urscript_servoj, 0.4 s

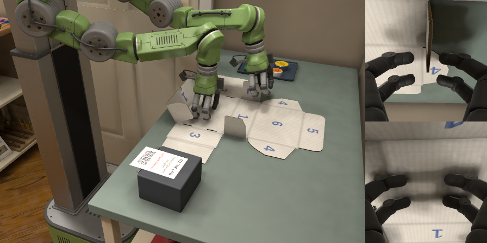R joints -23 -7 59 46 41 -119 -28, 490 -26 -1, 1 1 -100, -2 100 1, 48, tips 18 -32 129, 18 31 129, -18 32 130, -18 -32 129. L joints -10 12 42 46 27 -101 -48, 648 110 42, 31 1 -95, -2 100 0, 32, tips 18 24 131, 18 -24 130, -18 -24 131, -18 24 130. Torso joints 752. Base. Camera 776 -931 597, -31 77 -55, 93 38 0
servoj([-0.3948, -0.1165, 1.0217, 0.7958, 0.7093, -2.0828, -0.4845]) # right
rq_move(159) # right
set_thumb([0.018, -0.032, 0.129]) # right
set_index([0.018, 0.031, 0.129]) # right
set_middle([-0.018, 0.032, 0.130]) # right
set_ring([-0.018, -0.032, 0.129]) # right
servoj([-0.1808, 0.2156, 0.7403, 0.8080, 0.4789, -1.7564, -0.8323]) # left
rq_move(191) # left
set_thumb([0.018, 0.024, 0.131]) # left
set_index([0.018, -0.024, 0.130]) # left
set_middle([-0.018, -0.024, 0.131]) # left
set_ring([-0.018, 0.024, 0.130]) # left
set_torso([0.752])
set_base([0.000, 0.000, 0.0000])

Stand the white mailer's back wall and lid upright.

servoj([-0.3901, -0.1036, 0.9861, 0.7861, 0.6941, -2.0481, -0.5066]) # right
rq_move(154) # right
set_thumb([0.018, -0.032, 0.133]) # right
set_index([0.018, 0.035, 0.133]) # right
set_middle([-0.018, 0.033, 0.132]) # right
set_ring([-0.018, -0.034, 0.133]) # right
servoj([-0.1789, 0.2371, 0.7268, 0.7921, 0.4757, -1.7488, -0.8373]) # left
set_ring([-0.018, 0.024, 0.131]) # left
set_torso([0.751])
